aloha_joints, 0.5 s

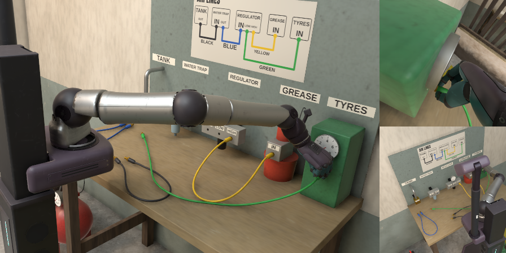R joints 56 82 68 48 77 -53 -91, 690 -456 115, 32 6 -95, 18 -98 -1, 3, tips 16 34 124, 19 59 126, 6 45 62, -10 43 56, -22 42 51. Torso joints 705. Base. Camera -359 -1001 684, 61 70 -36, 77 -64 6
[0.985, 1.426, 1.186, 0.842, 1.336, -0.933, -1.590, 0.03, 0.016, 0.034, 0.124, 0.019, 0.059, 0.126, 0.006, 0.045, 0.062, -0.010, 0.043, 0.056, -0.022, 0.042, 0.051, 0.705, 0.000, 0.000, 0.000]

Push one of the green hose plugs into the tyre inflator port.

[0.936, 1.439, 1.189, 0.783, 1.344, -0.938, -1.607, 0.00, 0.019, 0.064, 0.111, 0.022, 0.028, 0.110, 0.006, 0.045, 0.063, -0.010, 0.043, 0.056, -0.021, 0.041, 0.051, 0.705, 0.000, 0.000, 0.000]
